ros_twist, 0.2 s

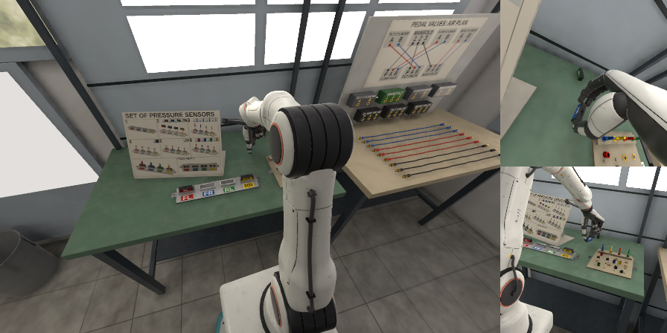R 720 -89 930, 1 1 -100, 92 -40 1, 49, tips 22 31 176, 34 100 178, 8 103 178, -14 59 81, -31 59 73. Base. Camera 20 131 1492, 68 -21 -70, -30 -95 0

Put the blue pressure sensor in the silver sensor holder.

twist: {linear: {x: -0.065, y: 0.107, z: 0.151}, angular: {x: 0.02, y: -0.02, z: -0.64}}
gripper: {position: 0.034}
thumb: {thumb_x: 0.000, thumb_y: 0.000, thumb_z: 0.000}
index: {index_x: 0.000, index_y: 0.000, index_z: 0.000}
middle: {middle_x: 0.000, middle_y: 0.000, middle_z: 0.000}
ring: {ring_x: -0.004, ring_y: 0.009, ring_z: -0.006}
little: {little_x: 0.000, little_y: 0.000, little_z: 0.000}
cmd_vel: {linear: {x: 0.000, y: 0.000}, angular: {z: 0.00}}
